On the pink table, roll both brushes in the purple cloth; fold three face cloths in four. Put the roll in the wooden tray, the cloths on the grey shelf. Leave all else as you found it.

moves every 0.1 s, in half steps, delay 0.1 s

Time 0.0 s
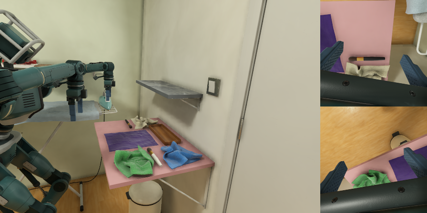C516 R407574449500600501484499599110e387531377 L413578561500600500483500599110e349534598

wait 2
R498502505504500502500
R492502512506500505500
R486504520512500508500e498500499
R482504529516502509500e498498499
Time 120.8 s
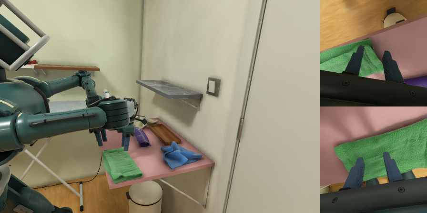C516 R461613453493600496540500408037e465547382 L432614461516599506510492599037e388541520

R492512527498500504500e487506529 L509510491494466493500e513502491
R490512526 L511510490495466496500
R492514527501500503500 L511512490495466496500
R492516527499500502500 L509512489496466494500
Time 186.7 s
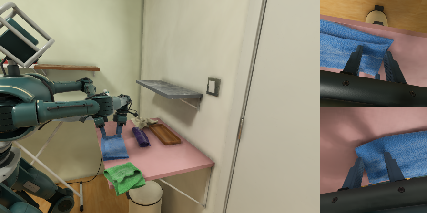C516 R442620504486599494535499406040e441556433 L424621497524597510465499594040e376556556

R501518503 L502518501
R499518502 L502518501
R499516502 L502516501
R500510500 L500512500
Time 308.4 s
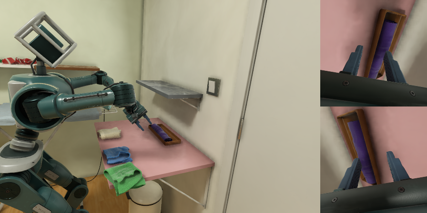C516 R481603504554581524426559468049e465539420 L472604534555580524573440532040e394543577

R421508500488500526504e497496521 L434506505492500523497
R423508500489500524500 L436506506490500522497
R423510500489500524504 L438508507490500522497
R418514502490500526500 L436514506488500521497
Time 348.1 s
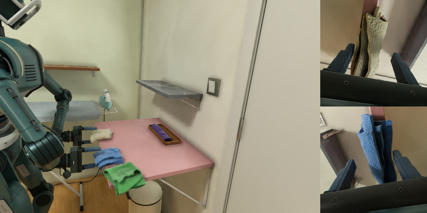C516 R434622447592504540496600498069e416576374 L408623509592505540505400502069e343575544

R496492498498500504497 L498492499499500502497
R498494499498500504500 L498494499499500502500
R500494500498500504497 L500496500499500502497
L500498500
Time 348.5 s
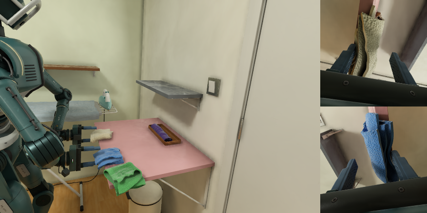C516 R434621447591507540494600497063e417575373 L408622509592507540506400503063e343574545

R500500500500500500497 L500500500500500500497
hold
R500500500500500500497 L500500500500500500497
hold
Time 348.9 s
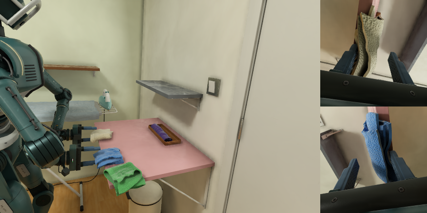C516 R434621447591507540493600497057e417575373 L408622509592507540506400503057e343574545

R500500500500500500497 L500500500500500500497
hold
R500500500500500500497 L500500500500500500497
hold
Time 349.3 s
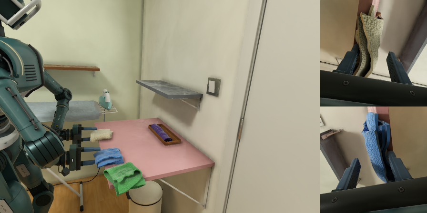C516 R434621447591507540493600497051e417575373 L408622509592507540506400503051e343574545

R500500500500500500497 L500500500500500500497
hold
R500500500500500500497 L500500500500500500497
hold
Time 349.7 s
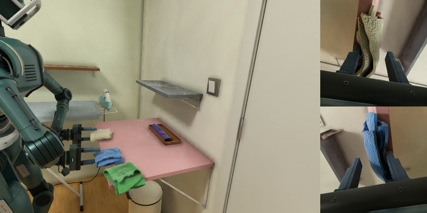C516 R434621447591507540493600497045e417575373 L408622509592507540506400503045e343574545

R500500500500500500497 L500500500500500500497
hold
hold
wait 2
R500500500500500500497 L500502500500500500497
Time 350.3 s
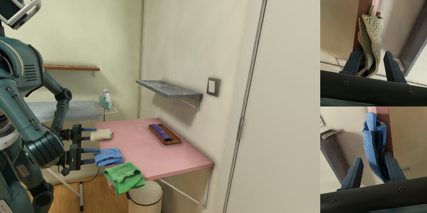C516 R434621447591507540493600497042e417575373 L408622509592507540506400503042e343574545

R500502500
R500504500500500500497 L500502500500500500497
L502502501
R502500501500500500497 L502502501500500500497
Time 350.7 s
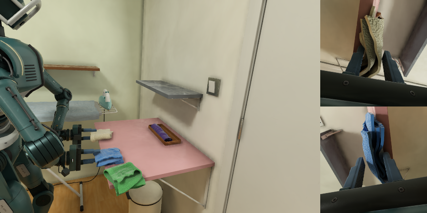C516 R434621447591507540493600497036e416575373 L408622509592507540506400503036e343574545

hold
R500500500500500500497 L500500500500500500497
hold
R500502500500500500497 L500500500500500500497
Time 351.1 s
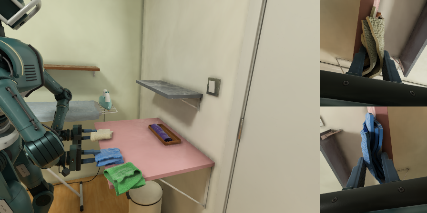C516 R434621447591507540493600497030e416575373 L408622509592507540506400503030e343574545

L500502500
R500500500500500500497 L500502500500500500497
hold
R500500500500500500497 L500500500500500500497
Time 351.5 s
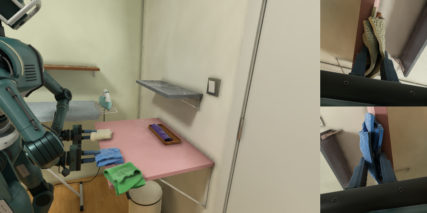C516 R434622447591507540493600497024e416575373 L408623509592507540506400503024e343574545

hold
R500500500500500500497 L500500500500500500497
hold
R500500500500500500497 L500500500500500500497
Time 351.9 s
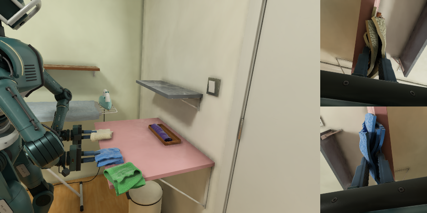C516 R434622447591507540493600497018e416575373 L408623509592507540506400503018e343574545

hold
R500500500500500500497 L500500500500500500497
hold
R500500500500500500497 L500500500500500500497
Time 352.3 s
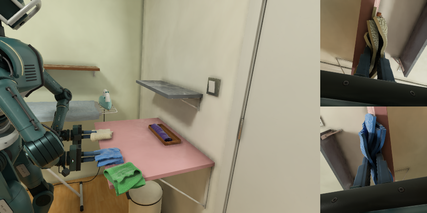C516 R434622447591507540493600497013e416575373 L408623509592507540506400503014e343574545

hold
R500500500500500500497 L500500500500500500497
hold
hold
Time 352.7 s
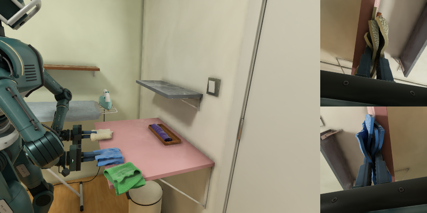C516 R434622447591507540493600497009e416575373 L408623509591507540507400503011e343574545

hold
R502500501 L500500500500500500497
L502500501500500500507
L502500501501500498507
R500502500
L500500500500500500500
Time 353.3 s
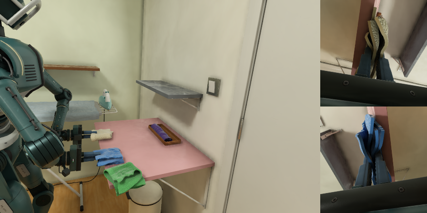C516 R434622447591507540493600497009e416575373 L408623509592507540506400503011e343574545

hold
hold
hold
R505484502498500504500 L504486502498500504500
R509468504495500511500 L507468503495500511500
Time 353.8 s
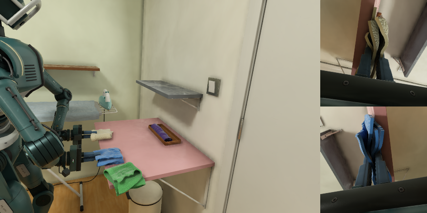C516 R434622447591508540493600496009e417574372 L408623509591508540507400503011e343573546

R515452507493500516500 L515450507493500516500
R517438510490500522500e533454480 L518436508491500520500e506452540
R521432512490500522500e536452483 L520430509490500522500e509448539
R520430514491500520500e530456487 L521430507490500522500e506450536
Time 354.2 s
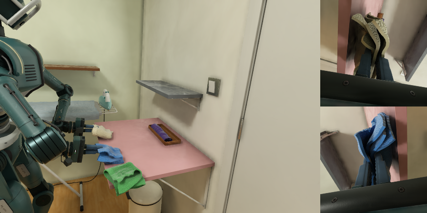C516 R437610449589522539480597491009e423565368 L412611510589522539520402509011e344564554

R519430515491500520500e527458493 L523430508491500520500e506452531
R520432520491500520500 L523432508491500520500e510452526
R521432522491502520500 L525432509491500520500
R521432522491502520500 L525432509492500518500
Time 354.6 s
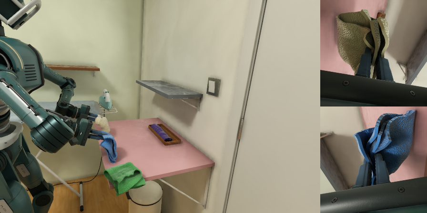C516 R441595453585538537465592484009e429556367 L416596512585538537535408516011e346554560

R521430522495500515500 L525430507493500515500
R521430522496500509500 L525430507495500511500
R521430522497500507500e525462522 L526430510496500509500e519454511
R522432525498500505500e524460524 L526432510497500507500e519454511
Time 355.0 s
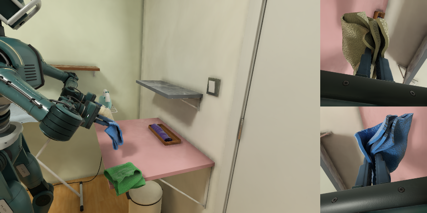C516 R446580457580548535456588480009e435549371 L422581514580548535544412520011e349545563

R523430528498500505500 L528430511498500505500e516456507
R523432528498502505500 L529430509498500505500
R523430528498502505500 L531430510498500505500
R522430530498500505500 L531430510498500505500
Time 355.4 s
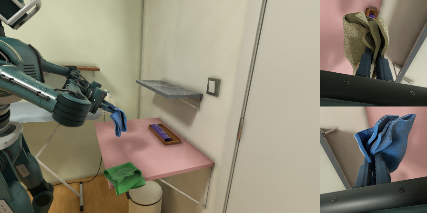C516 R450565463578552534452585479009e439541377 L428565516578552534548415521011e353536564

R524430530498500505500 L530430511498500505500
R522430530498500504500 L528432511498500505500
R523430528 L531430510499500502500
R524430529501500498500 L531428510501500498500e518460495
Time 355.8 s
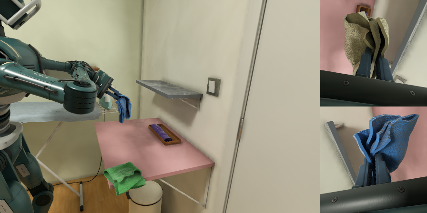C516 R454551469576555533450583477009e441535382 L434552518576555533551417522011e355529564

R524430530e509458528 L531430510502500496500e516460494
R524428530502500496500 L533430510502500496500
R524428530502500495500 L533430510502500496500
R524430530 L533430510502500496500
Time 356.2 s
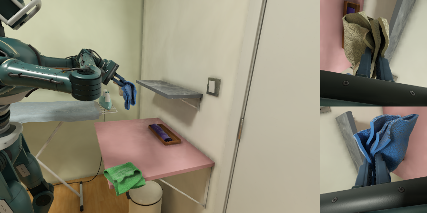C516 R460534476578553534451585478009e443524391 L442535520577553534549415521011e359520563

R525430531502500496500 L533430510502500496500
R524432530502500495500 L530432511502500496500
R520444524 L525444509
R514460517 L519460506501500498500
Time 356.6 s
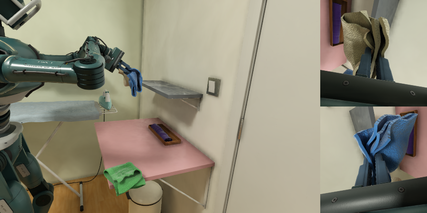C516 R465521482579551534454586479009e443519396 L448522522579551534547414520011e362515561

R507480508 L510480502
R501494503503500499500 L503494499
hold
R500500500 L500500500
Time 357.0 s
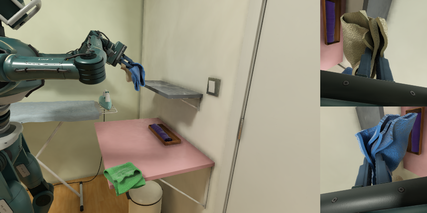C516 R466515484579550535454587480009e443516398 L450516523579550535546414520011e363513560

hold
hold
hold
R502500501
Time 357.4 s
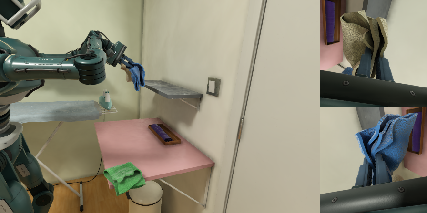C516 R467515484579550535454587480009e443516398 L451516523579550535546414520011e363513560

hold
L501500503
hold
L500500500
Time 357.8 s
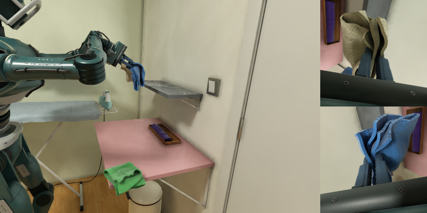C516 R467515484579550535454587480009e443516398 L451516523579550535546414520011e363513560

hold
hold
hold
B501501500
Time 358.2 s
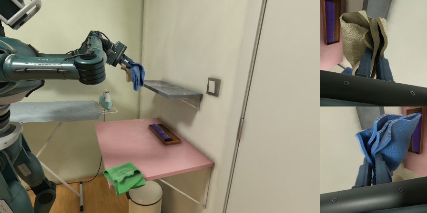C516 R467515484579550535454587480009e443516398 L451516523579550535546414520011e363513560

B502506500
B503513500
B504520500
R498500504498500499500 B506525500
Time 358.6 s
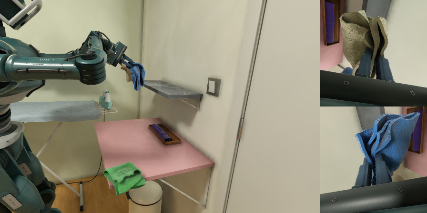C516 R466515488579550535454587480009e442516403 L450516526579550535546414520011e363513565

B507529500
B508532500
B508534500
B508533500
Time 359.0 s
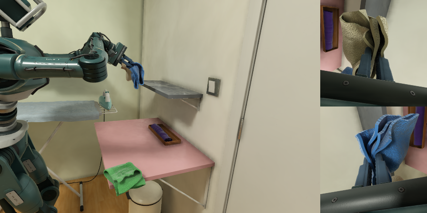C516 R464515501579550535454587480009e440516417 L448516540579550535546414520011e360513579

B507532500
B507529500
B506525500
B505519500
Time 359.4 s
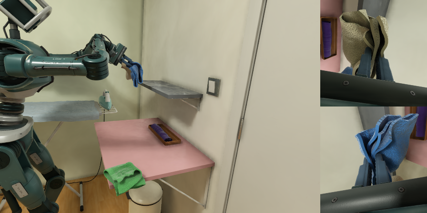C516 R461515515579550535454587479009e437516430 L445516554579550535546414520011e358513592

B503512500
B501506500
hold
hold
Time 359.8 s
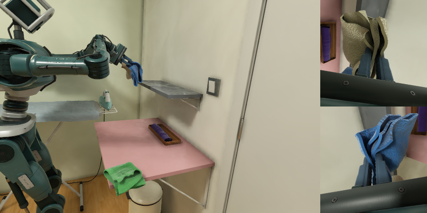C516 R461515520579550535454587479009e437516433 L444516558579550535546414520011e357513595

hold
hold
hold
L500500500
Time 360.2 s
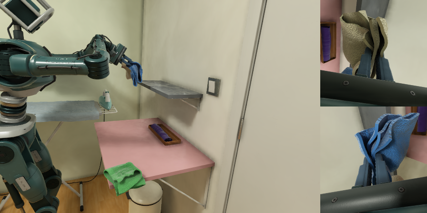C516 R461515519579550535454587479009e437516433 L444516558579550535546414520011e357513595

hold
hold
hold
hold
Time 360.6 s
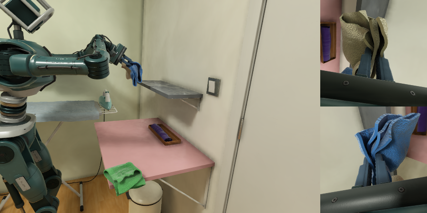C516 R461515519579550535454587479009e437516433 L444516558579550535546414520011e357513595

hold
hold
hold
hold
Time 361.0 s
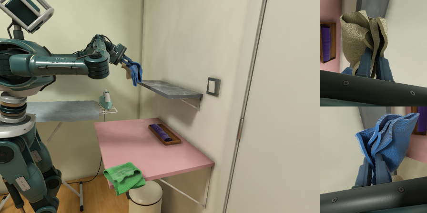C516 R461515519579550535454587479009e437516433 L444516558579550535546414520011e357513595

hold
hold
hold
hold
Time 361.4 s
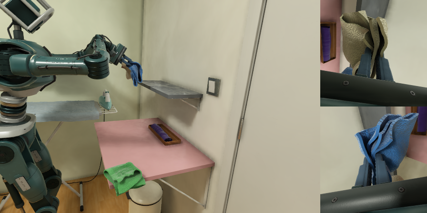C516 R461515519579550535454587479009e437516433 L444516558579550535546414520011e357513595

hold
hold
hold
hold
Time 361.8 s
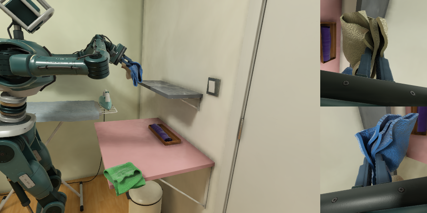C516 R460515519579550535454587479009e437516433 L444516558579550535546414520011e357513595

hold
hold
B506500500
B519500500
B531500500
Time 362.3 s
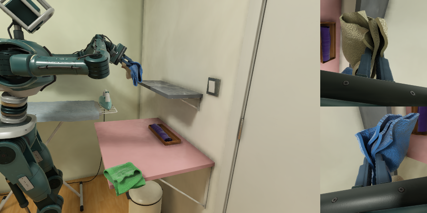C516 R462515520580550535455587480009e440516434 L446516559579550535546413520011e360513596

B534500500
B525500500
hold
hold
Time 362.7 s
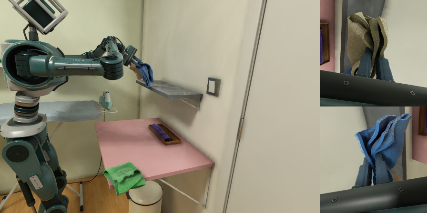C516 R474516525579550535454586479009e449516439 L458517564579551535547414520011e370513601

hold
hold
hold
hold
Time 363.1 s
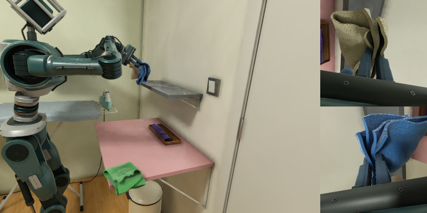C516 R473516525579550535454587479009e449516438 L457517563579550535546414520011e369513600

hold
hold
hold
hold
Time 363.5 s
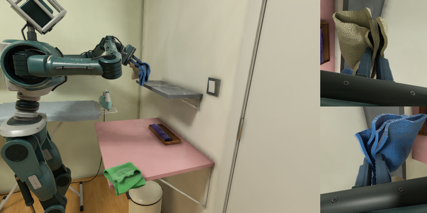C516 R473515525579550535454587479009e449516438 L456516563579550535546414520011e369513600

hold
hold
hold
hold
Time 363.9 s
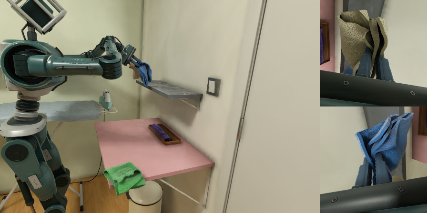C516 R473515525579550535454587479009e449516438 L456516563579550535546414520011e369513600

hold
R513500506501500498500 L513500506501500498500
R526500512502500496500 L526498512502500496500
R542500519502500495500 L543500517502500495500
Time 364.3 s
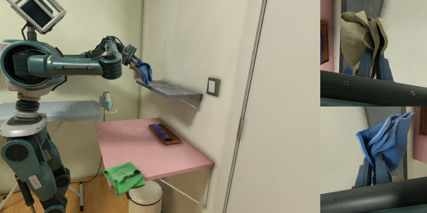C516 R475515526580549535455587480009e449516439 L459516565580549535545413520011e370513600

R553500524503500493500 L554498522503500493500
R557500525504500491500 L557498525504500491500
R557498525504500491500 L557498525505500489500
R557498525504500491500 L557498525505500489500
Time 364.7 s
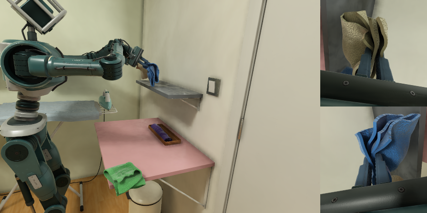C516 R487515531583543536460590482009e449517441 L471516570582543536540410517011e373515598

R557500525504500491500 L557498524504500491500
R557500524504500491500 L559498524504500491500
R557498524504500491500 L557498524504500491500
R557498525504500491500 L557498525504500491500
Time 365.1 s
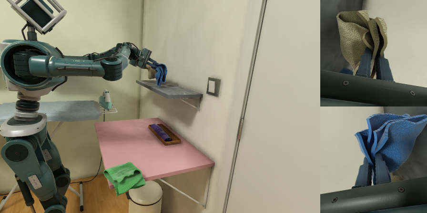C516 R500515537585537537466593485009e448518445 L484516575585537538534407515011e377516594

R557500525504500491500 L557500525504500491500
R557502525504498491500 L557502525504500491500e520500480
R556502523504498491500 L556504523504502491500
R556506523504500491497 L556506523502502490500
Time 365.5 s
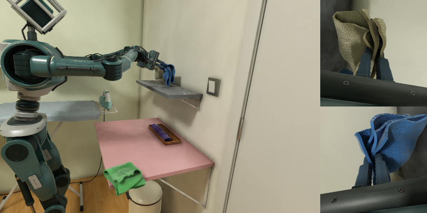C516 R511515542587532538471595487009e447519449 L495516580587532538529405512011e381517591

R553512524503500493500 L553514524501500492500
R542514519502500495500 L542512519502500495500
R529512513502500495500 L529510513502500495500
R515504507 L515504507
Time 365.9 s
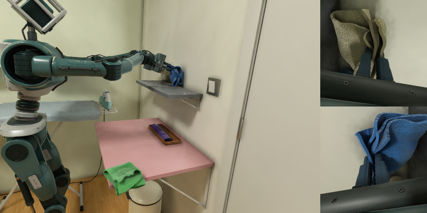C516 R522518546588527538476596489008e445520457 L506519585589527538524404511011e387519585

R504500502
hold
hold
R500500500
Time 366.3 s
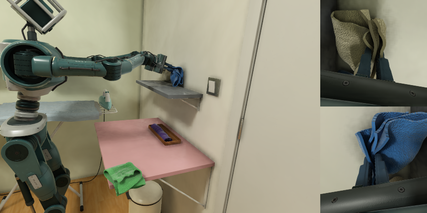C516 R522518546589526538476597490008e445520458 L506519585589526538524403511011e387519584

hold
hold
R497498501 L499498497
hold
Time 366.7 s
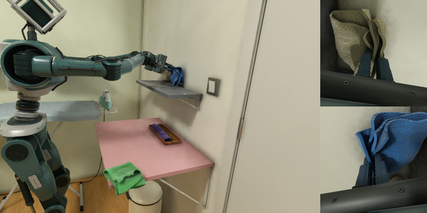C516 R522518547589526538476597490008e445520458 L506519585589526538524403511011e387519584

hold
hold
R500500500
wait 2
R496502498 L496502498
R491504496 L491504496
R484508493e506500481 L483508494
